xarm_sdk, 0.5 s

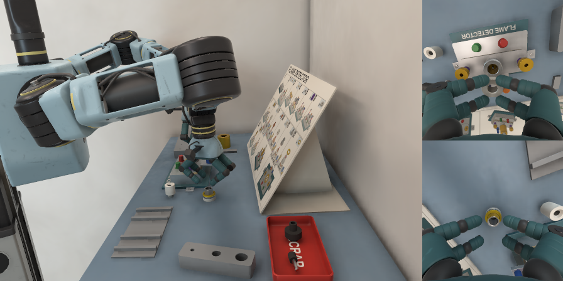R 394 -124 43, 0 0 -100, -64 77 0, 28, tips 19 -22 109, 19 22 109, -19 22 109, -19 -22 109. L 434 33 99, 0 0 -100, 64 77 0, 8, tips 18 12 109, 19 -12 109, -19 -13 109, -19 12 109. Base. Camera 82 -861 423, 39 87 -31, 90 -43 -8
right.set_servo_cartesian([393.8, -123.8, 42.8, -179.8, 0.2, -140.1])
right.set_gripper_position(211)
right.move_thumb(18.6, -21.9, 109.5)
right.move_index(18.6, 22.0, 108.5)
right.move_middle(-18.6, 22.2, 108.6)
right.move_ring(-18.6, -21.6, 109.4)
left.set_servo_cartesian([434.3, 33.0, 99.5, -179.9, -0.1, 139.9])
left.set_gripper_position(57)
left.move_thumb(18.3, 11.6, 109.3)
left.move_index(18.6, -12.2, 109.3)
left.move_middle(-18.6, -12.7, 109.4)
left.move_ring(-18.6, 12.5, 109.2)
base.move(0.0, 0.0, 0.0)

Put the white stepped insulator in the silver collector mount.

right.set_servo_cartesian([393.7, -124.0, 42.8, -179.8, 0.1, -140.1])
right.set_gripper_position(212)
right.move_index(18.6, 21.9, 108.5)
right.move_middle(-18.6, 22.1, 108.6)
right.move_ring(-18.6, -21.6, 109.5)
left.set_servo_cartesian([432.7, 36.3, 97.6, -180.2, -0.1, 139.7])
left.set_gripper_position(0)
left.move_thumb(18.1, 6.5, 106.0)
left.move_index(18.6, -4.0, 104.1)
left.move_middle(-18.6, -5.0, 104.1)
left.move_ring(-18.6, 5.3, 104.7)
base.move(-0.1, 0.1, 0.0)
